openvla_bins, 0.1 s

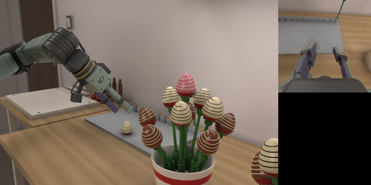R -53 39 795, 58 63 51, 59 10 -80, 50. Base. Camera 358, -1 -97 -24

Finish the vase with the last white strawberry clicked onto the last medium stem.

128 132 141 132 125 129 107 128 128 128
